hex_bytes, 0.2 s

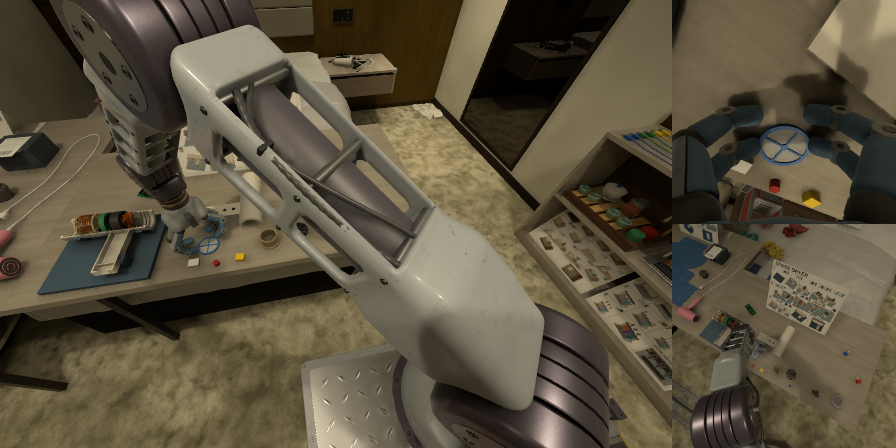R -359 559 392, 3 100 -3, 68 0 73, 34, tips 19 -25 130, 18 25 130, -18 31 131, -18 -32 131. Base. Camera 559, 0 78 63, 100 0 0

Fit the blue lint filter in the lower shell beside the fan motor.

7FF8007E3800800800C4D800800800800800800800800800800800800800800800
